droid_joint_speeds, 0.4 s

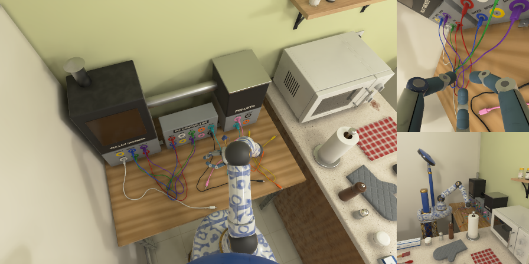R joints 10 46 -28 114 78 88 19, 485 -16 142, 30 85 -43, -14 -41 -90, 24, tips 0 -20 147, 18 10 147, -17 10 147. Torso joints 588. Base. Camera 9 180 1335, 47 -15 -87, -32 -95 -1

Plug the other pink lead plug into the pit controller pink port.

[-0.09, 0.12, 0.06, -0.19, -0.45, 0.11, -0.17, 0.83, 0.000, 0.000, 0.000, 0.000, 0.000, 0.000, 0.000, 0.000, 0.000, 0.000, 0.000, 0.000, 0.000]
